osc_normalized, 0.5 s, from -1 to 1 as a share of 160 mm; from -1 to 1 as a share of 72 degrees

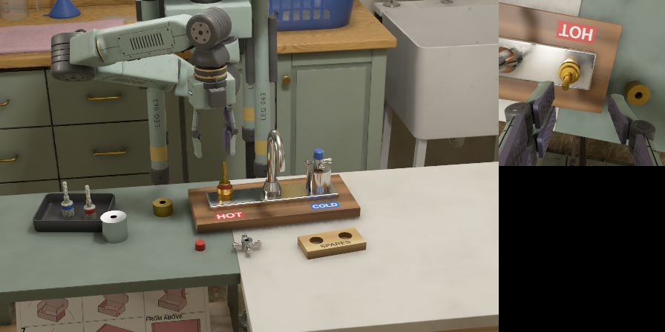R 584 -25 156, 1 0 -100, 22 -97 0, 52. Camera 2087 -123 838, -89 10 -44, 12 99 -2

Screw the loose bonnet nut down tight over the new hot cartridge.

[-0.098, -0.564, -0.317, -0.001, 0.004, -0.031, 0.13]
